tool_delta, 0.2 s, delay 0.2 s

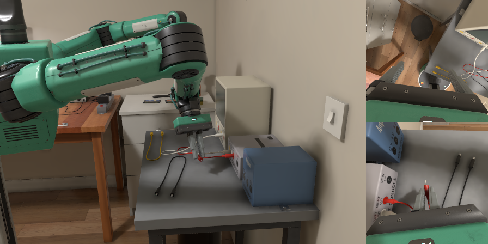R 38 404 935, 16 86 -48, -95 0 -32, 10. L -28 218 1420, 0 100 0, 33 0 -94, 110. Base. Camera 470, -1 30 95, 100 2 0

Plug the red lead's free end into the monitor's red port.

R467474462518500470490 L500500500 B500500500
